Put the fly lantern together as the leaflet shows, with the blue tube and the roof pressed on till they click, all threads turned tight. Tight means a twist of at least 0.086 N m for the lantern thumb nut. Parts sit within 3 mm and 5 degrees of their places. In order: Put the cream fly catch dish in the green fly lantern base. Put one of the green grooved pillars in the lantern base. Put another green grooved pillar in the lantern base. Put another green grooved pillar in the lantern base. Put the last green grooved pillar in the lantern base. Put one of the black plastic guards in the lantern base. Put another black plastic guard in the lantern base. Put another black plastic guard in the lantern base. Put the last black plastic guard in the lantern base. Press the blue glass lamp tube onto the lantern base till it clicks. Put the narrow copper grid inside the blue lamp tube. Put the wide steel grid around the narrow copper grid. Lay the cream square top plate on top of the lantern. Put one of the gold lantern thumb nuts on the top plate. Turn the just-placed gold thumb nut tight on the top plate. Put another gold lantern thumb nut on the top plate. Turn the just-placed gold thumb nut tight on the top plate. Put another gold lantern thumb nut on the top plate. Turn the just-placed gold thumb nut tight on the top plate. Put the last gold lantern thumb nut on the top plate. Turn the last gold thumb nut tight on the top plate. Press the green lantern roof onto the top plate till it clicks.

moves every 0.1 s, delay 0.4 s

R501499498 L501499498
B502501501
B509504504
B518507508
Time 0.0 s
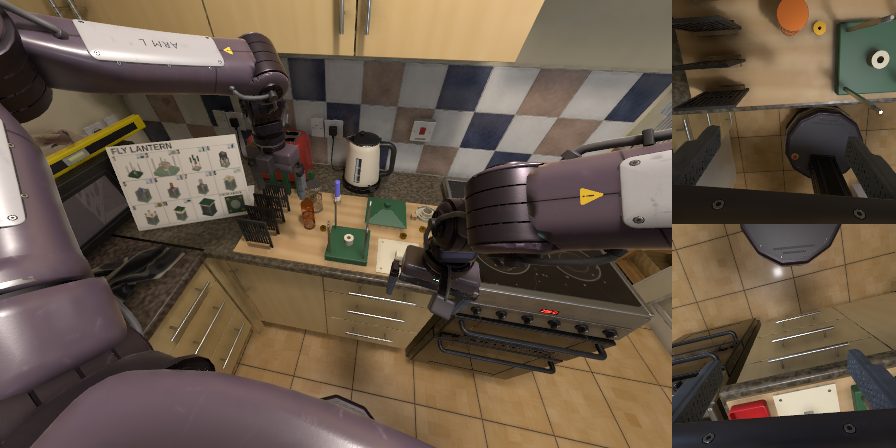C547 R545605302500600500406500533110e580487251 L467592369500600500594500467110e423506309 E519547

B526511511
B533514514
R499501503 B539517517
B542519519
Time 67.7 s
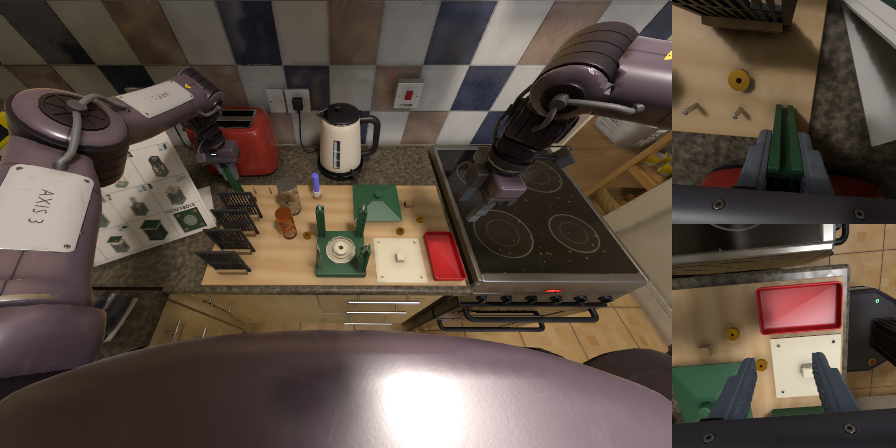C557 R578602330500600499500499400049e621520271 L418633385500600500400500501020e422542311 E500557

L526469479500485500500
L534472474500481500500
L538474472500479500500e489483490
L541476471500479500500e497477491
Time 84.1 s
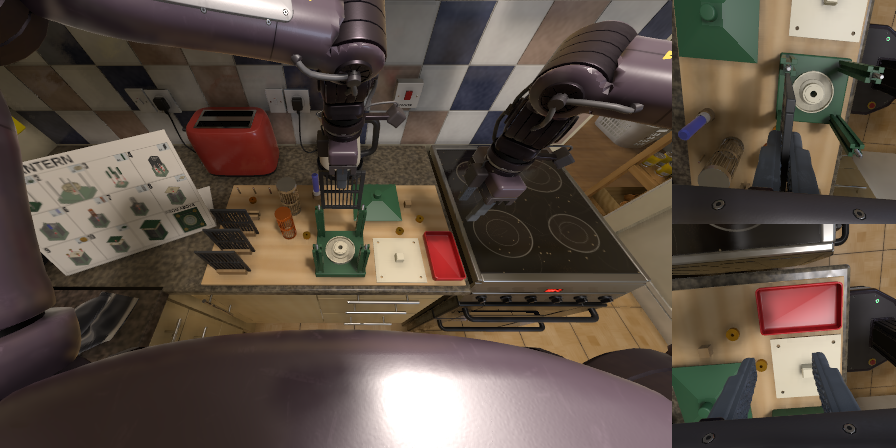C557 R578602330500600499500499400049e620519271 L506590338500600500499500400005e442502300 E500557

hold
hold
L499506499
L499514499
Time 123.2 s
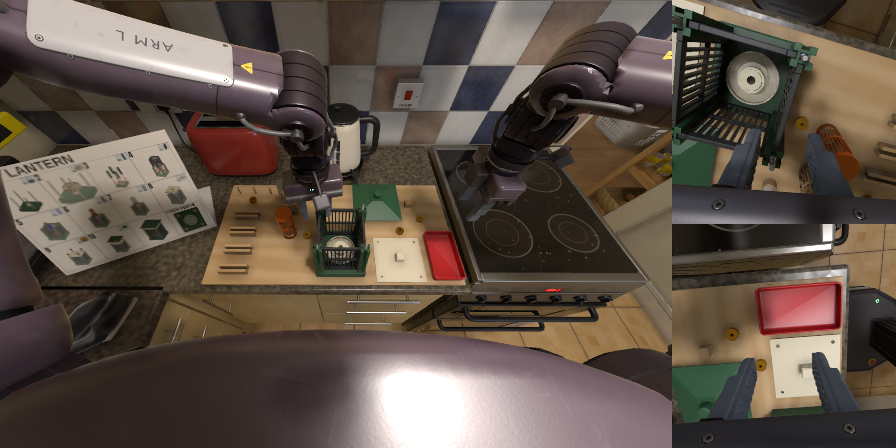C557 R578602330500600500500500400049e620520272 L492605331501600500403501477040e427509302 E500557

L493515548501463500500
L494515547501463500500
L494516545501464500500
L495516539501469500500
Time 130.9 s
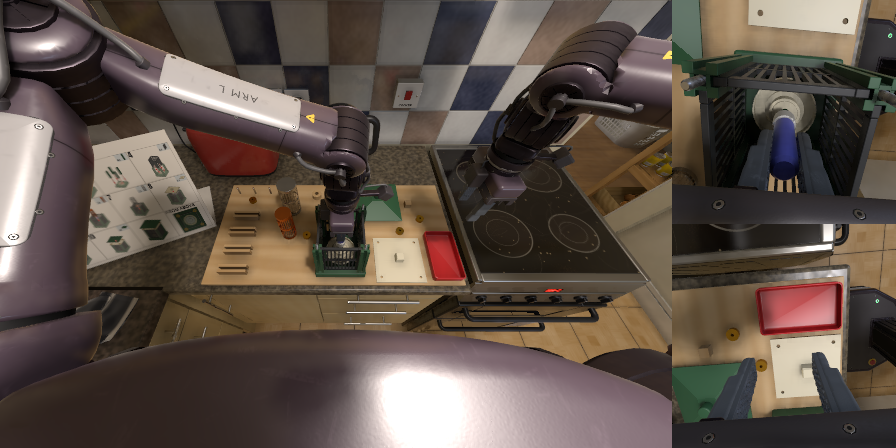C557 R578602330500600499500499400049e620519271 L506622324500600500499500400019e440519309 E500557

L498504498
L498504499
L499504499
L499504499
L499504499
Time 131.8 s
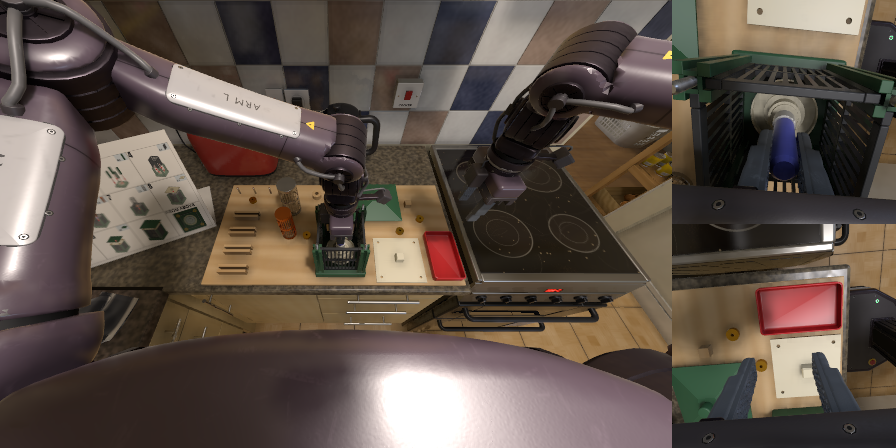C557 R578602330500600499500499400049e620519271 L505625324500600500500500400019e440521310 E500557

hold
L499499499
hold
hold
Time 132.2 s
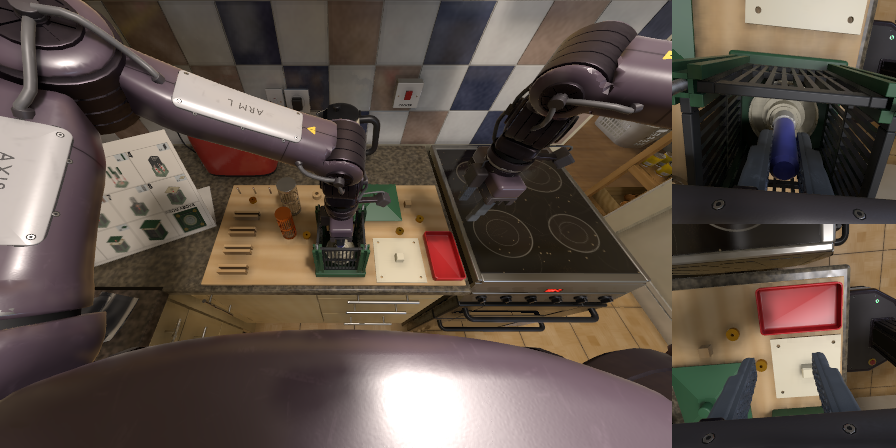C557 R578602330500600499500499400049e620520271 L506627324500600500500500400019e441522311 E500557

hold
hold
hold
L499502499
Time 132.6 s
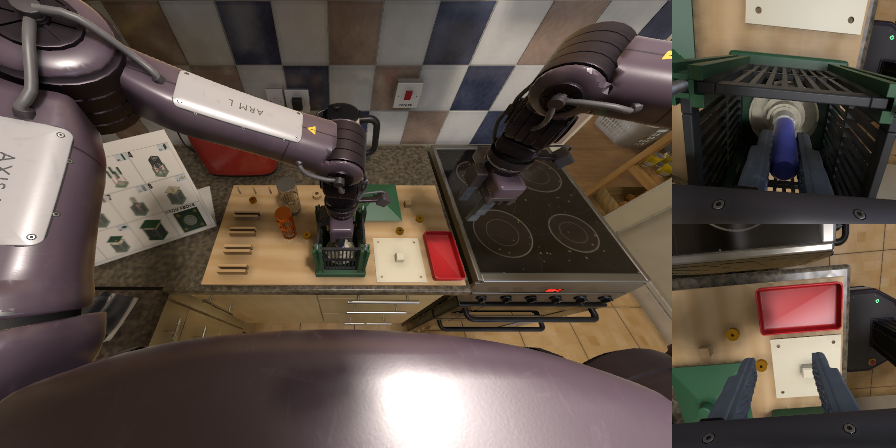C557 R578603330500600499500499400049e620519271 L506627324500600500500500400019e441522311 E500557

L499505499
L498508499
L498510499
hold
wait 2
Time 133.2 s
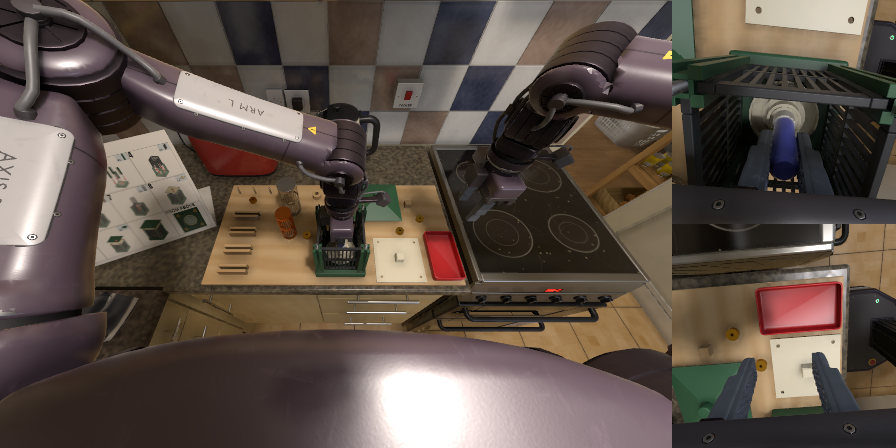C557 R578602330500600500500500400049e620520272 L506627325500600500500500400019e441522311 E500557

L499507499
L499504499
L499501499
L498498499
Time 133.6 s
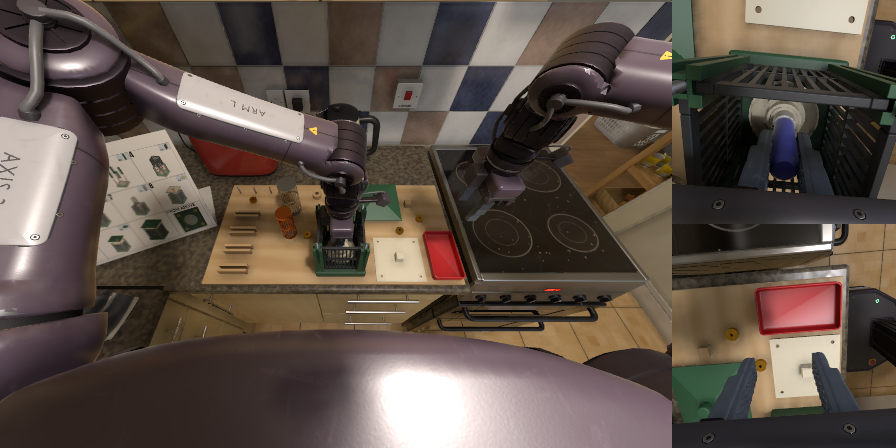C557 R578603331500600500500500400049e620520273 L506628325500600500500500400019e441523312 E500557

hold
hold
hold
hold
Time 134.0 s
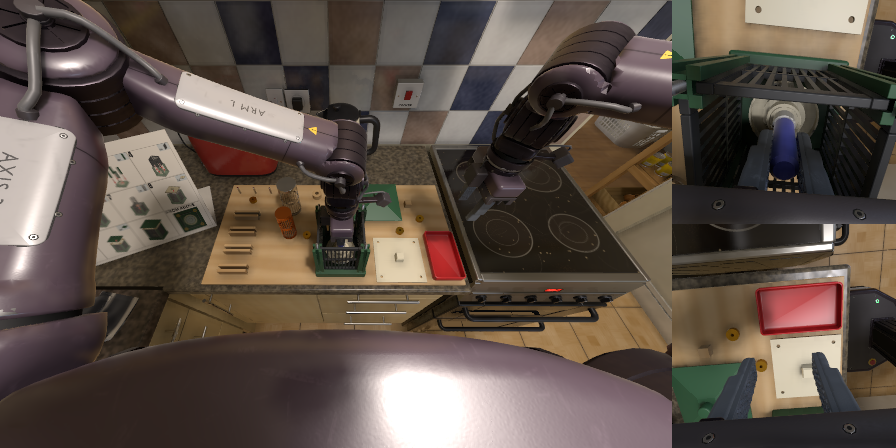C557 R578602330500600499500499400049e620519272 L506627324500600500500500400019e441522311 E500557

hold
L499499499500500500512
hold
hold
L499500499
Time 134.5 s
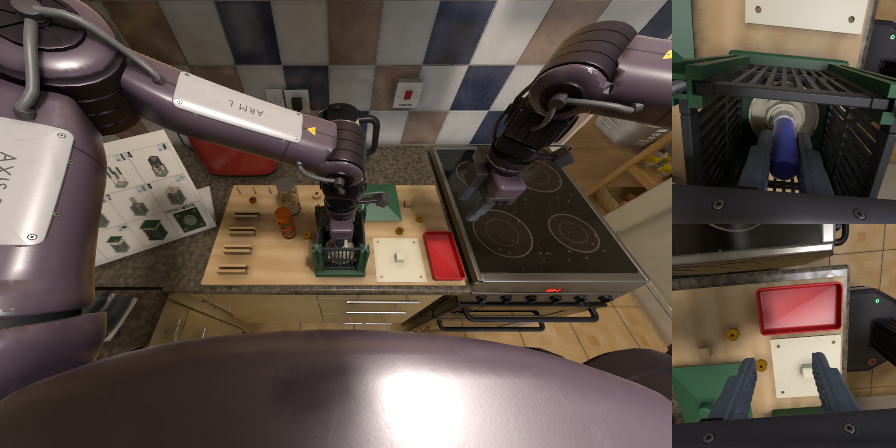C557 R578602330500600499500499400049e620519271 L505627324500600500500500400019e440522311 E500557

L499500499
hold
hold
hold
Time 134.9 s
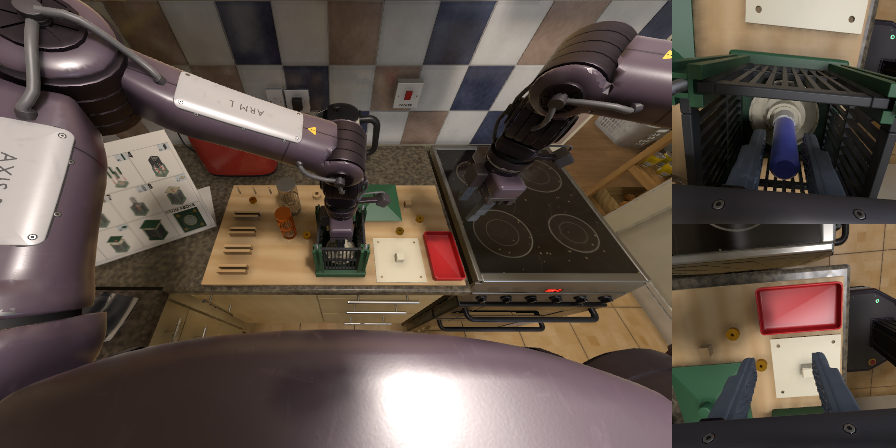C557 R578602330500600499500499400049e620519271 L506627324500600500500500400031e441522311 E500557

hold
L499494499
L499486499500500500530
L499475499
L499464498
L497455498e492475488
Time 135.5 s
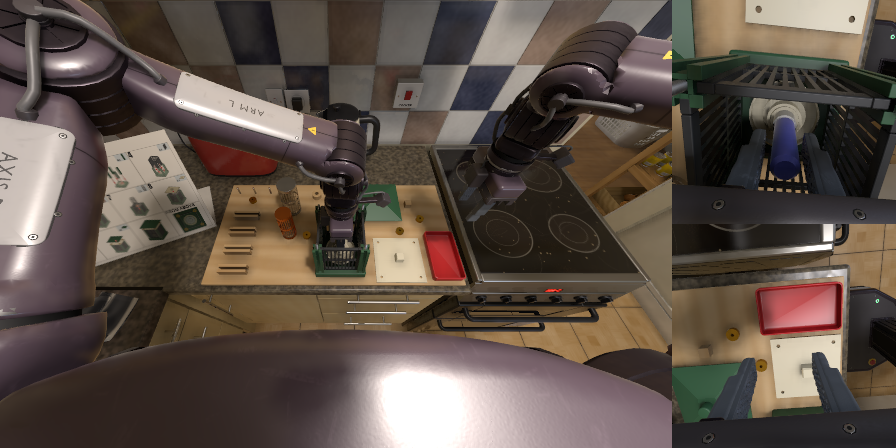C557 R578602330500600499500499400049e620519271 L505627324500600500500500400031e441522311 E500557

L494450497e490472485
L487450494e484475483
L479454491500500500500e478477481
L469467492e474477477
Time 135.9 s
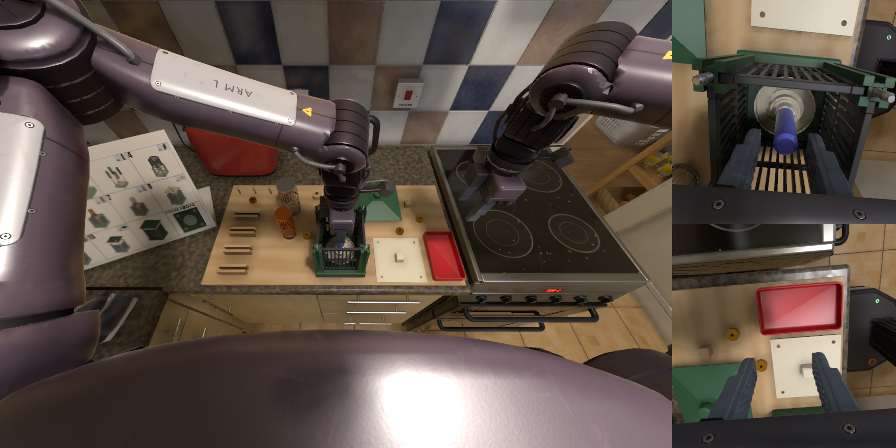C557 R578602330500600499500499400049e620519271 L505617324500600500500500400047e439517308 E500557

L462483494e471484479
L460502504e473500489
L462518516e478510498
L466529525e484517505
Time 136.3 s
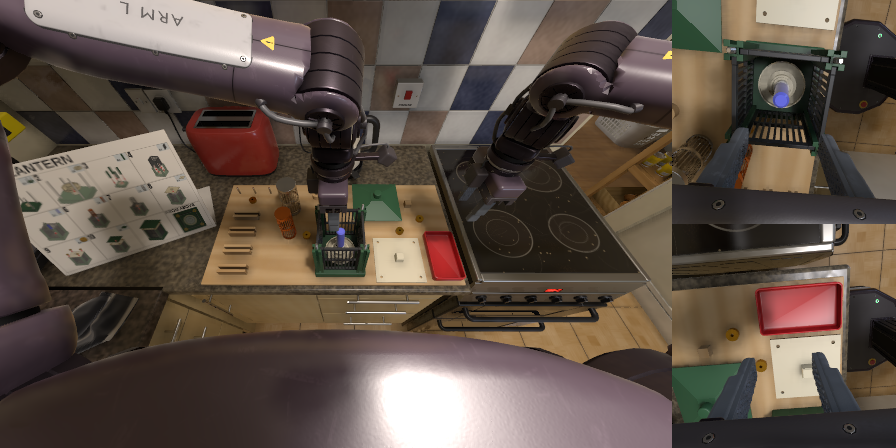C557 R578602330500600499500499400049e620519271 L500595323500600500500500400061e430505300 E500557

L470533528e488522510
L471535527
L472534526
L476531522
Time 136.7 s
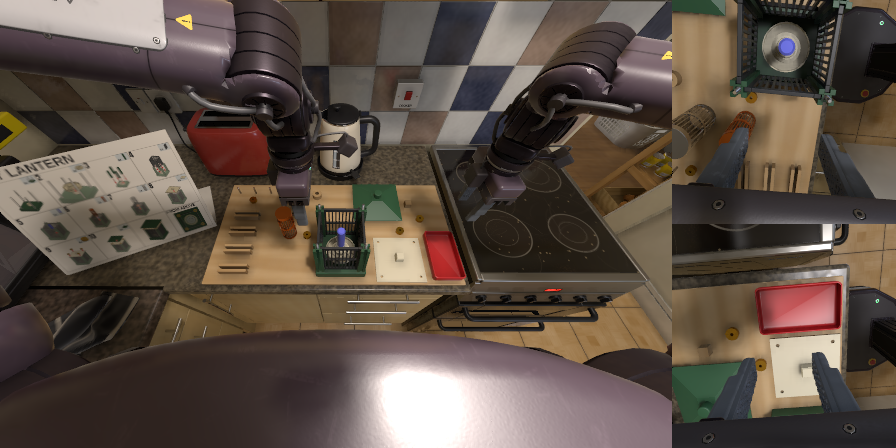C557 R578602330500600500500500400049e621520272 L484595325501600500500500400061e418503295 E500557

L481528517
L488521510
L495514504
L499507500
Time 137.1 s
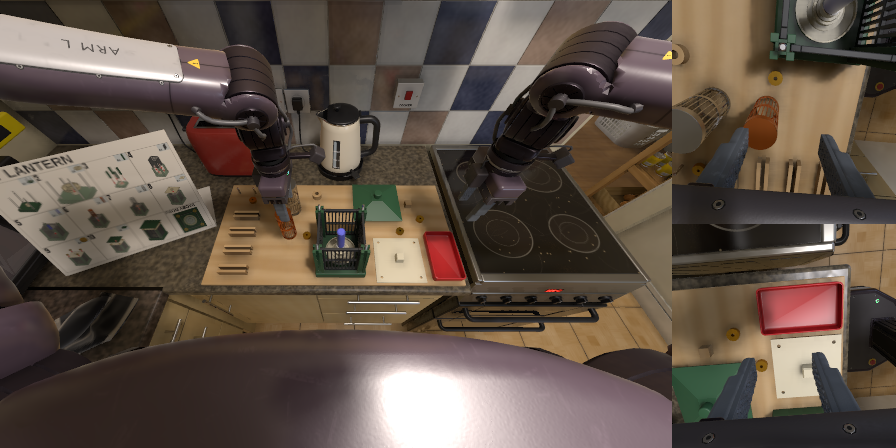C557 R578603330500600499500499400049e621520271 L471610337500600499500499400061e413513298 E500557

L500501499
hold
hold
hold
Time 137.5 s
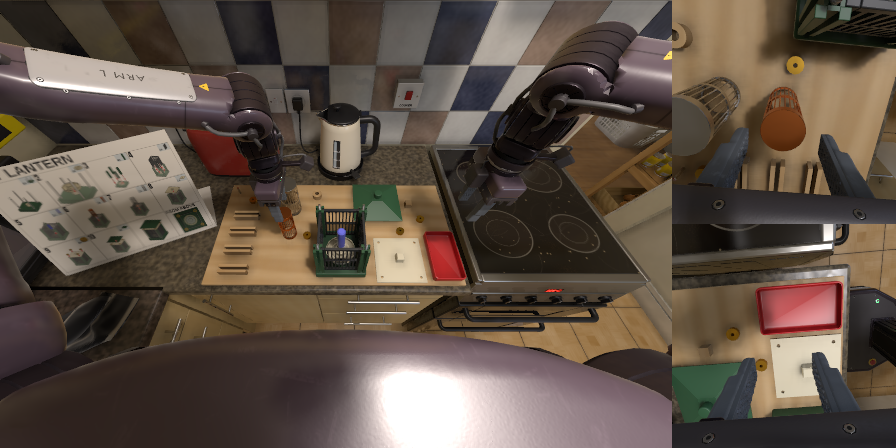C557 R578602330500600499500499400049e621520271 L466620343500600500500500400061e413518301 E500557

hold
L499505499
L499511499
L499517499e500516507
L499520499
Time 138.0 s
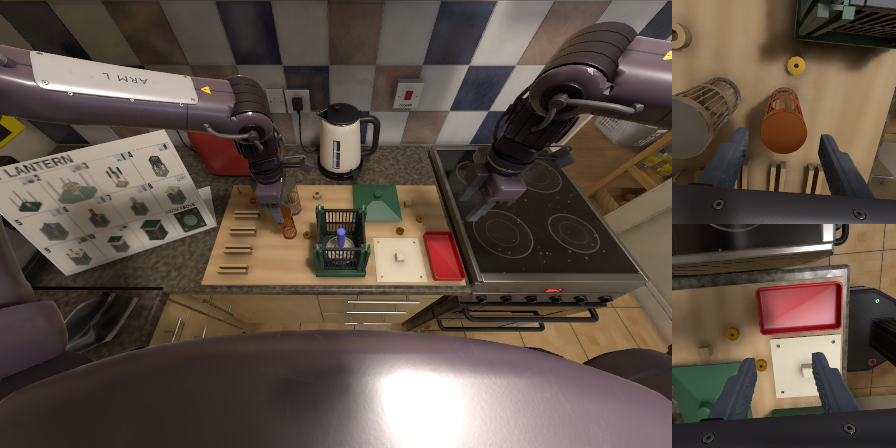C557 R578602330500600499500499400049e621520271 L466621343500600500500500400061e413518301 E500557

L499517499
L499511499
hold
L499501498
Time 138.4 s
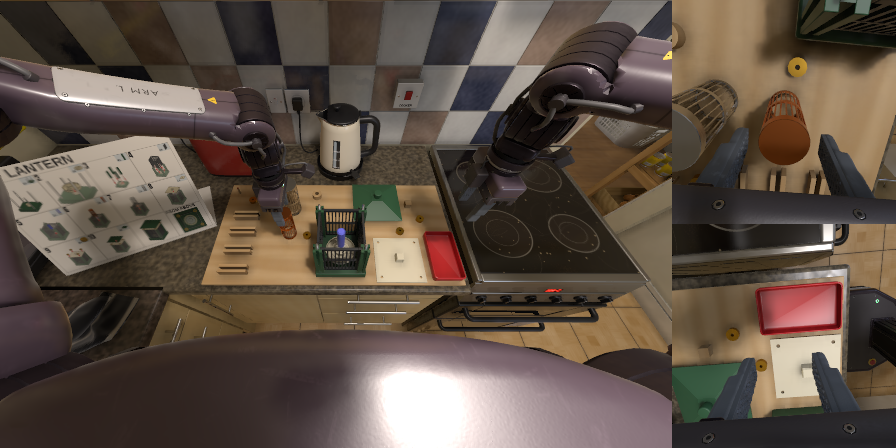C557 R578603330500600499500499400049e621520271 L466627343500600500500500400061e413522302 E500557

L499499498500500500478
hold
hold
hold
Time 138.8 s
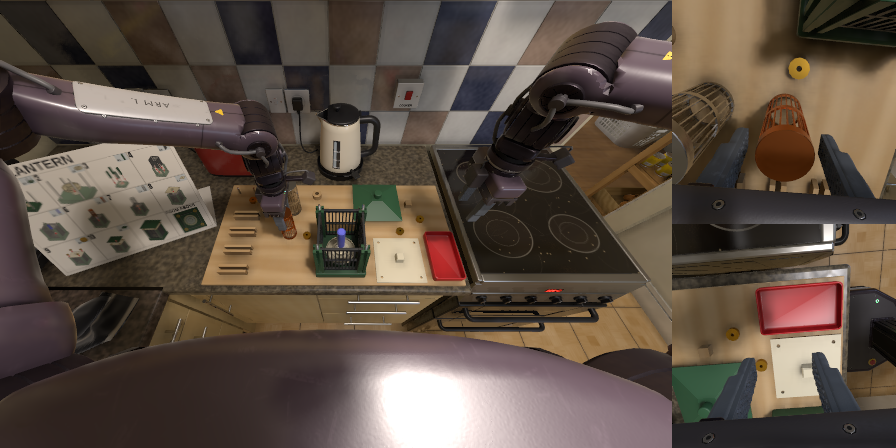C557 R578603330500600499500499400049e621520271 L466631343500600500500500400061e413525304 E500557

hold
hold
hold
L500499499501500500493
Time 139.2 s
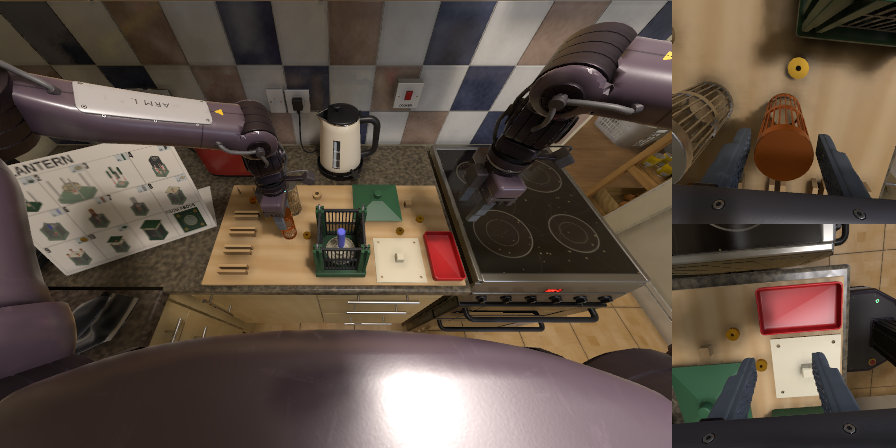C557 R578603330500600499500499400049e621520271 L466631343500600500500500400050e413525304 E500557

L500500499501500500504
L499500499
hold
hold
hold
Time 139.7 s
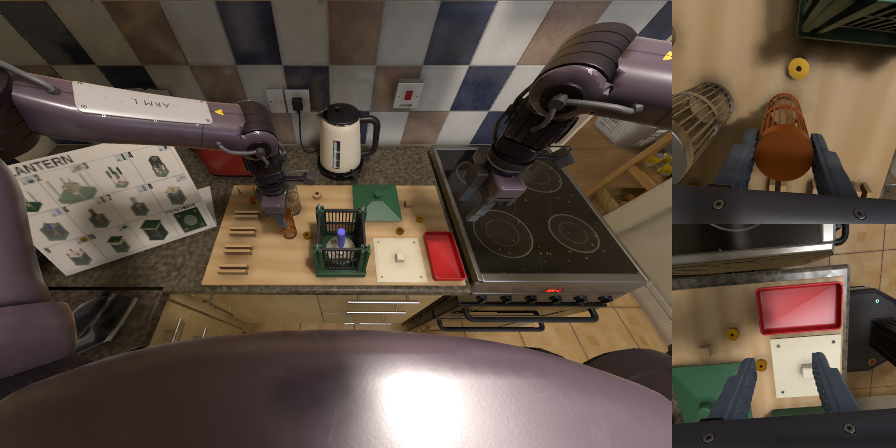C557 R578603330500600499500499400049e621520271 L466631343500600500500500400044e413525304 E500557

hold
L499494499
L499488498
L501477497
L504468494
L509460490
L513456486e504478491
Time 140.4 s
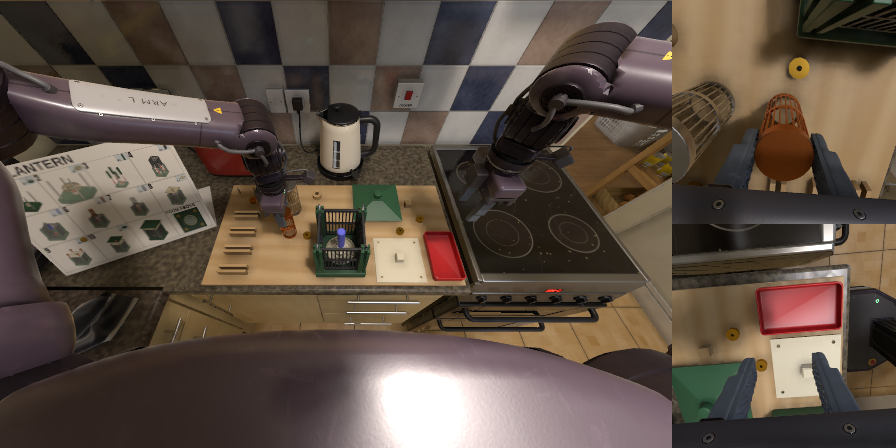C557 R578603330500600499500499400049e621520271 L466629343500600501500501400044e413525303 E500557

L515454483e506477491
L517455482e507479492
L520457483e512475491
L523460483e518472490
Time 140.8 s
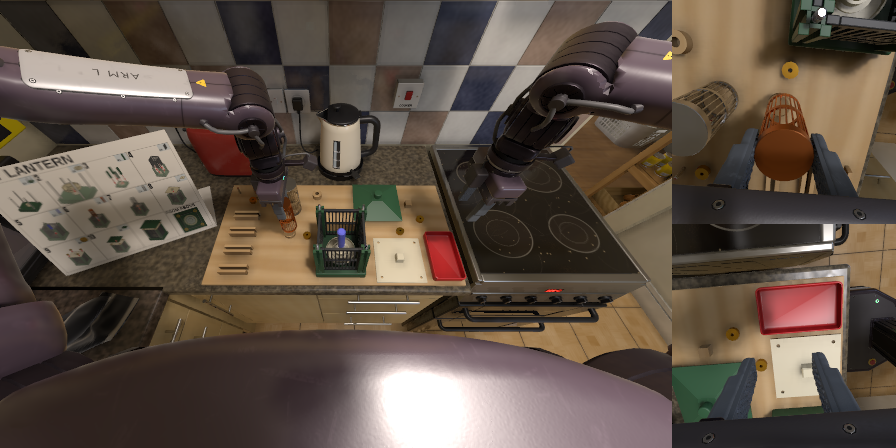C557 R578602330500600499500499400049e621520271 L469615340500600501500501400044e412519300 E500557

L531467483e523477494
L538475483e531478497
L543486486e536484502
L544495489e536494507
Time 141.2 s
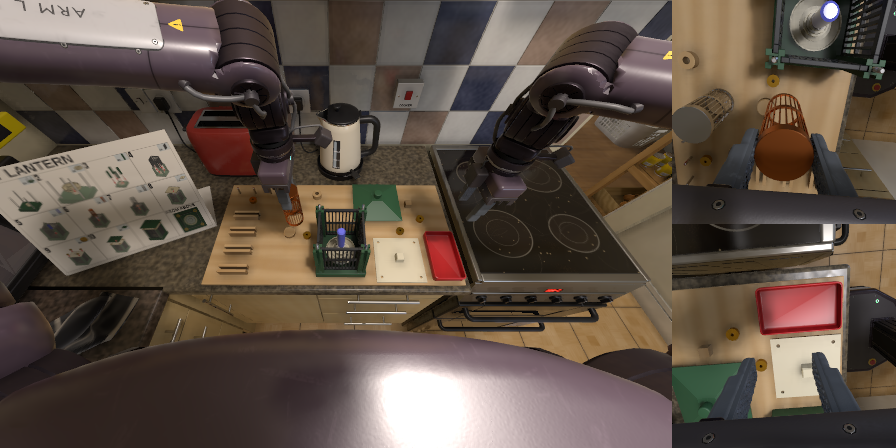C557 R578602330500600499500499400049e621520271 L477595333500600501500501400044e414508296 E500557

L537501491
L528504493
L515507495
L505508497
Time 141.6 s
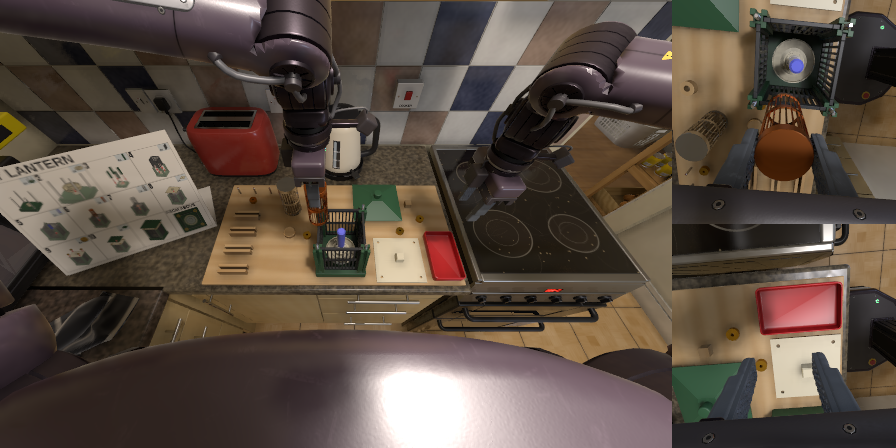C557 R578603330500600499500499400049e620519272 L495586327500600501500501400044e427498294 E500557

L500506498
hold
hold
hold
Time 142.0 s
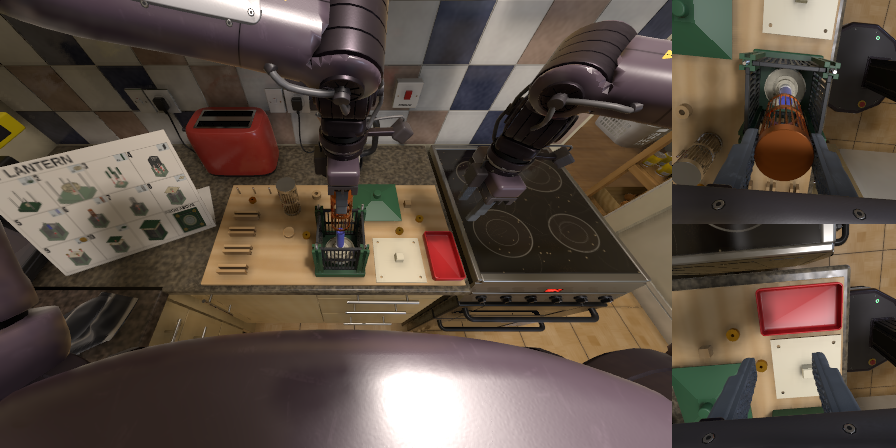C557 R578602330500600499500499400049e620519271 L505588325500600501500501400044e436499297 E500557

L498506498499501498500
L497514498499501497500
L497527499
L498538499e505517513
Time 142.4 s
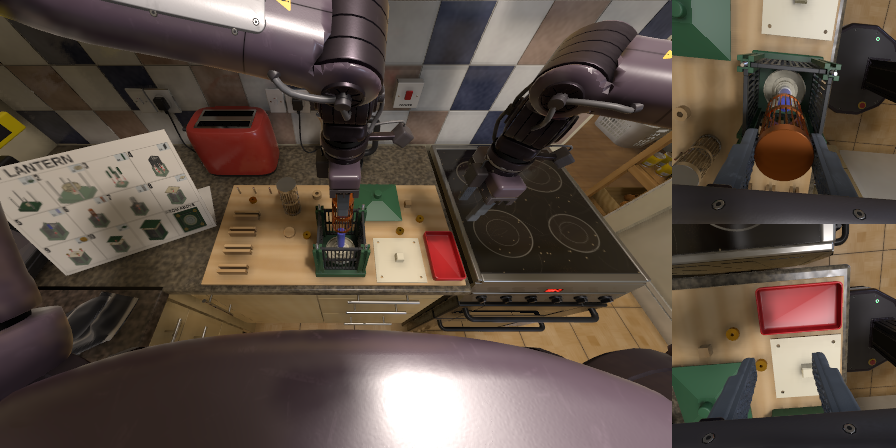C557 R578602330500600499500499400049e620519271 L506590324500600500500500400044e437500298 E500557

L499543498e507519514
L500542498e507520514
L499532498
L498519499
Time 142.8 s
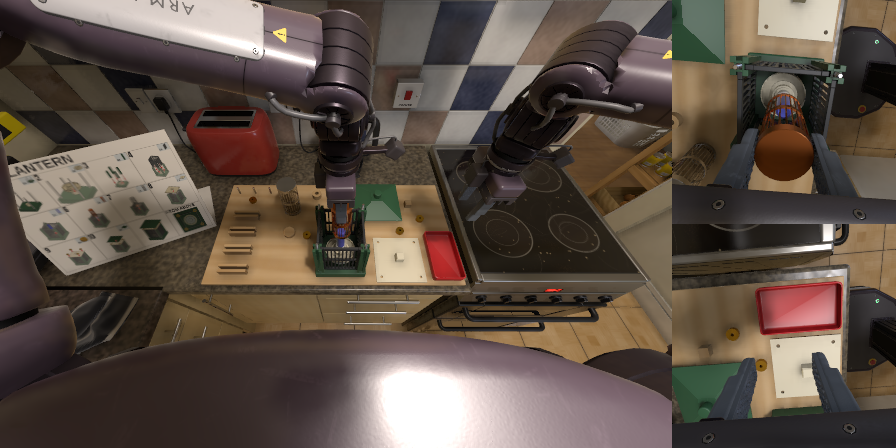C557 R578602330500600499500499400049e620519272 L506599325502600499499499400044e436504300 E500557

L498508499
hold
hold
hold
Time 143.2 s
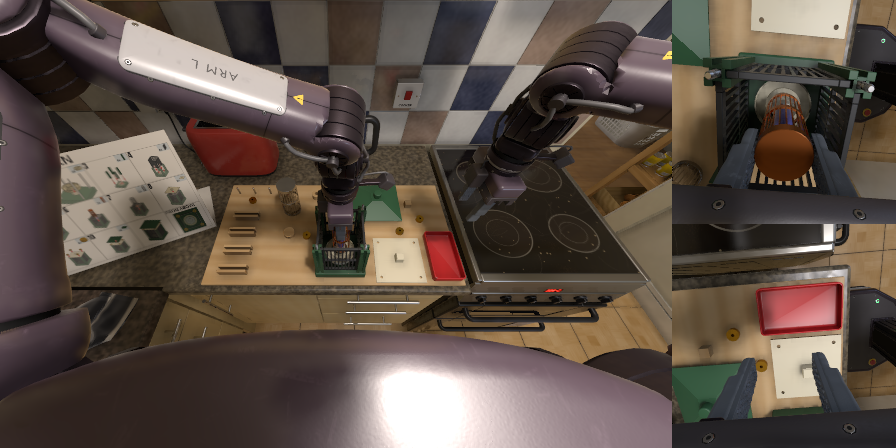C557 R578603330500600499500499400049e620520271 L505615324502600499499499400044e438512306 E500557

hold
L499501499
L499503499
L499504499
L499504499
L499504499
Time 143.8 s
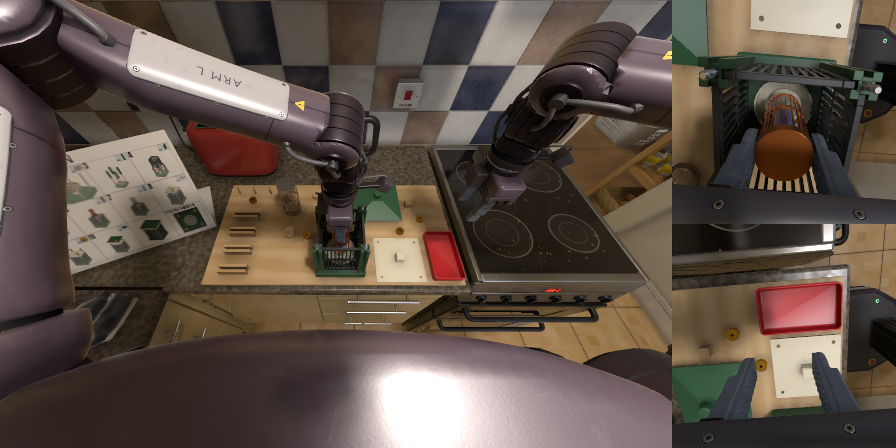C557 R578603330500600499500499400049e620520271 L505616324502600500499500400044e438513306 E500557

L499504499
L499499499
hold
hold
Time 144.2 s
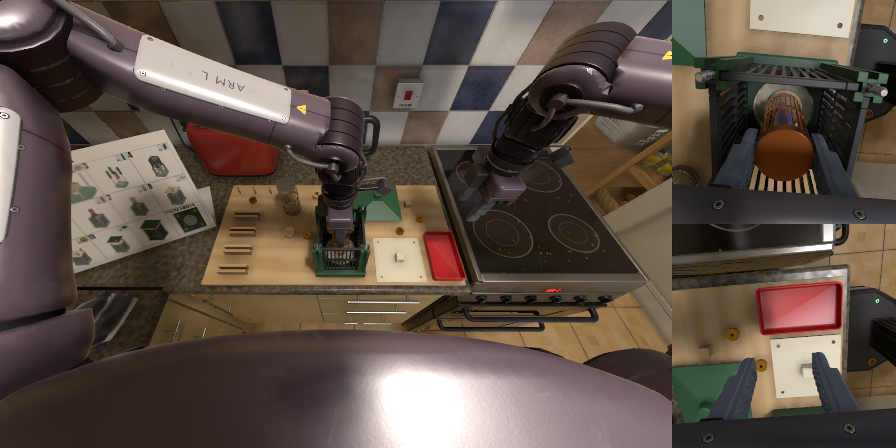C557 R578603330500600499500499400049e620519271 L506618324502600499499499400044e439514307 E500557

hold
hold
hold
hold
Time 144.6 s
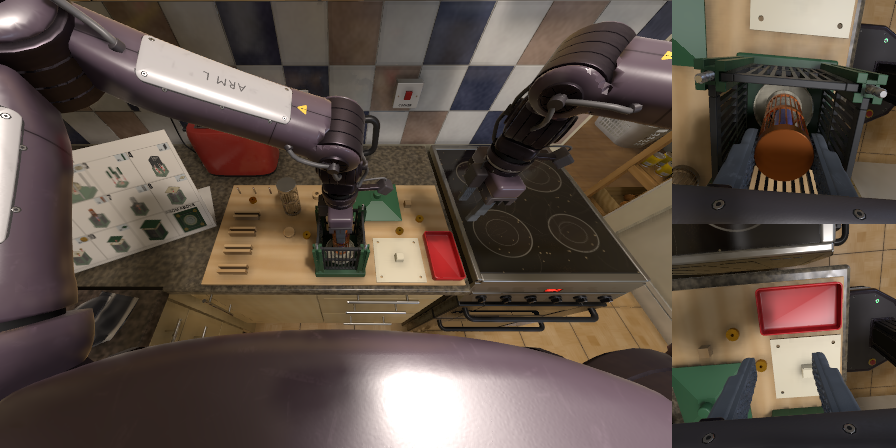C557 R578603330500600499500499400049e620520272 L506618325502600500499500400044e439514307 E500557

L499499499
L499498499
hold
L498499498501499500500
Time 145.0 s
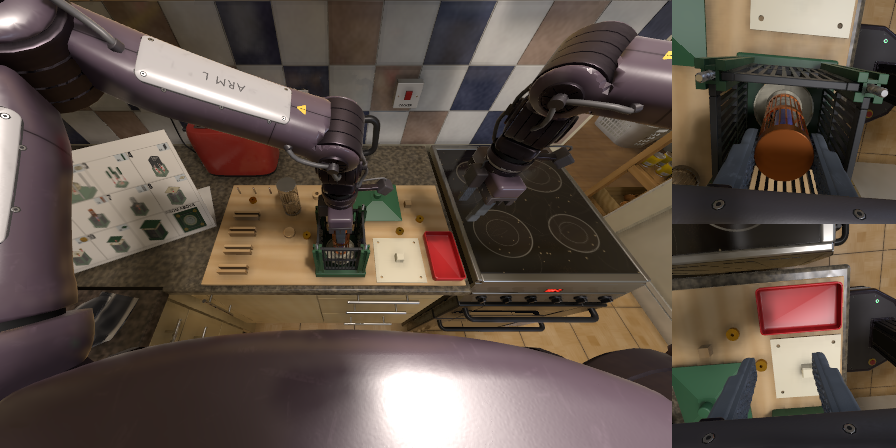C557 R578602330500600499500499400049e620520271 L506618324502600500499500400044e439514307 E500557

L498500498
L499502499
L499504499
L499499499
hold
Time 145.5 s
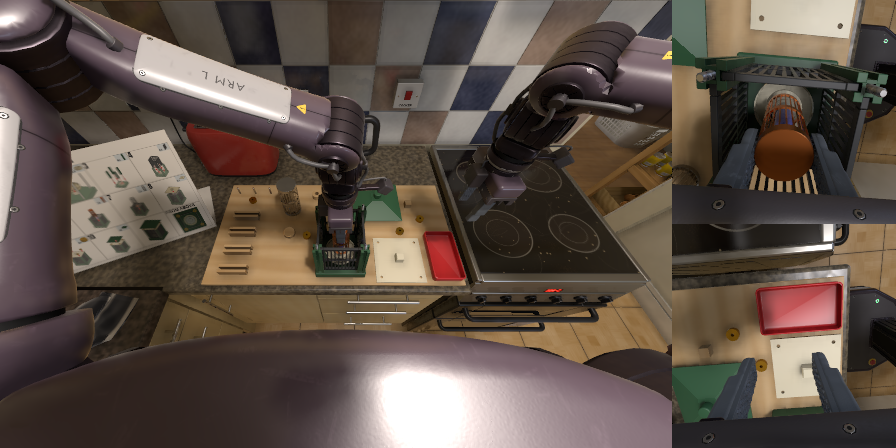C557 R578603330500600499500499400049e620520271 L505618324502600500499500400044e439514307 E500557

hold
hold
hold
hold
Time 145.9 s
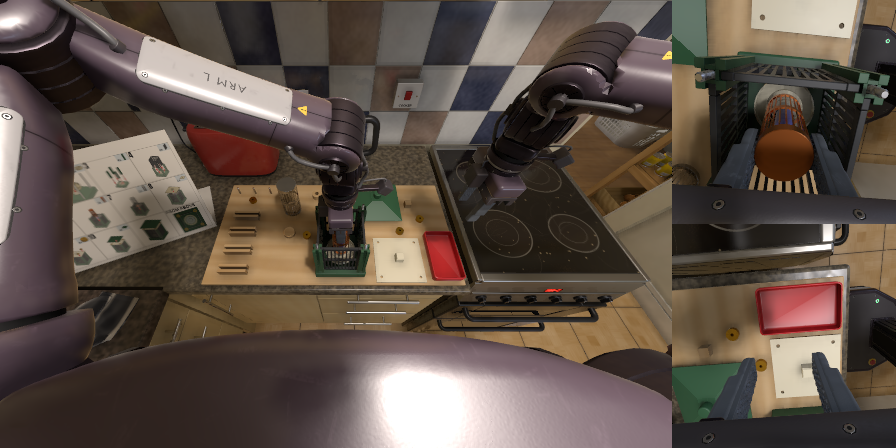C557 R578603330500600499500499400049e620520272 L505618324502600500500500400044e439514307 E500557

hold
hold
L499498499
L498497498
hold
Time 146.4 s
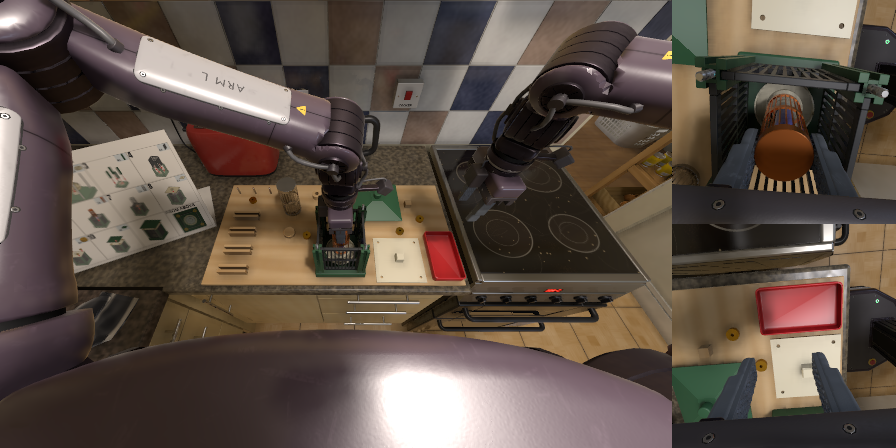C557 R578602330500600499500499400049e620520271 L505618324502600500500500400044e439514307 E500557

L498501498
L498502499
L499503499
L499503499
L499502498
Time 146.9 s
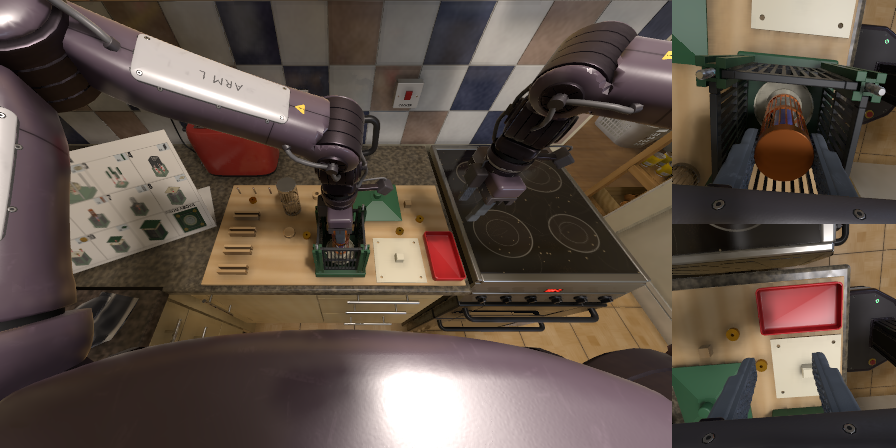C557 R578603330500600499500499400049e620520271 L505618324502600500500500400044e438514307 E500557

hold
L499500499
hold
hold
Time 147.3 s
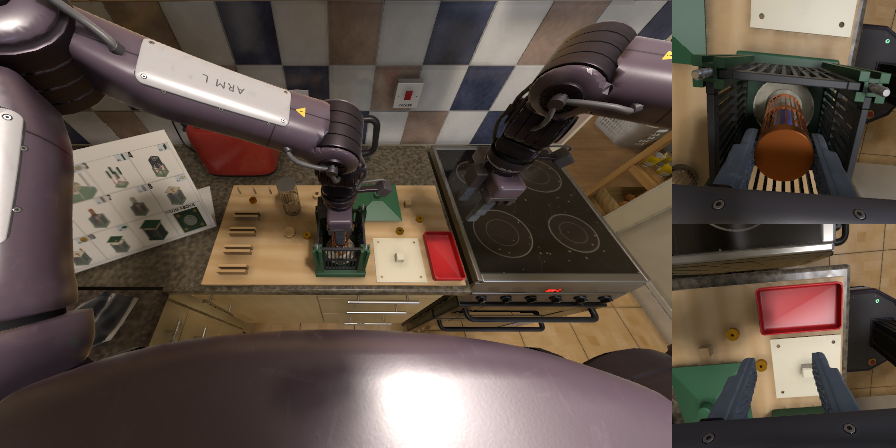C557 R578603330500600499500499400049e620520271 L505619324502600500500500400044e439515307 E500557

L499500499
L499502499
L499504498
L499504498500500500510
L499503499
